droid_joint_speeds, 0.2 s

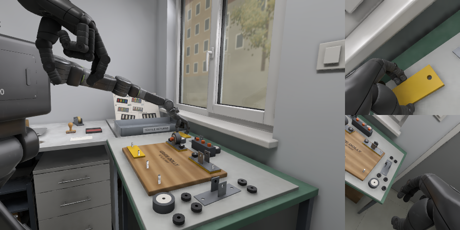R joints -23 132 43 121 111 -43 24, 416 -157 347, 0 0 -100, 82 58 0, 37, tips 15 21 124, 24 72 125, 6 73 125, -10 40 66, -22 39 59. L joints 69 65 -92 34 101 -31 7, 485 738 27, 0 0 -100, -79 -61 0, 46, tips 15 -16 124, 24 -77 125, 7 -78 125, -10 -40 63, -21 -39 57. Torso joints 276. Base. Camera 642 -439 335, -18 97 -15, 98 19 2

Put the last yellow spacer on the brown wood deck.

[0.00, 0.00, 0.00, 0.00, 0.00, 0.00, 0.00, 0.62, 0.000, 0.000, 0.000, 0.000, 0.000, 0.000, 0.000, 0.000, 0.000, 0.000, 0.000, 0.000, 0.000, 0.000, 0.000, 0.02, 0.01, 0.00, 0.02, -0.02, -0.01, 0.02, 0.68, 0.000, 0.000, 0.000, 0.000, 0.000, 0.000, 0.000, 0.000, 0.000, 0.000, 0.000, -0.005, -0.005, 0.000, -0.001, 0.000, 0.000, 0.000, 0.00]
